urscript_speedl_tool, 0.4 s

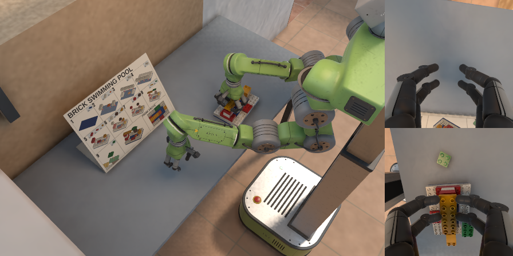R 164 1158 907, 0 100 0, -80 0 59, 26, tips 19 -23 130, 18 19 130, -18 20 130, -18 -22 131. L -47 1180 652, 0 100 0, -57 0 -82, 39, tips 19 27 147, 18 -28 146, -18 -27 146, -18 27 146. Base. Camera 1249, 0 82 57, 100 0 0

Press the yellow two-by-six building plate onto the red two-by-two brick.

speedl(in_tool([-0.001, 0.000, 0.004, 0.04, 0.04, -0.01]), a=5) # right
rq_move(233) # right
set_thumb([0.000, 0.000, 0.000]) # right
set_index([0.000, 0.000, 0.000]) # right
set_middle([0.000, 0.000, 0.000]) # right
set_ring([0.000, 0.000, 0.000]) # right
speedl(in_tool([0.000, 0.000, 0.000, 0.00, 0.00, 0.00]), a=5) # left
rq_move(176) # left
set_thumb([0.000, 0.000, 0.000]) # left
set_index([0.000, 0.000, 0.000]) # left
set_middle([0.000, 0.000, 0.000]) # left
set_ring([0.000, 0.000, 0.000]) # left
set_base([0.000, 0.000, 0.000])
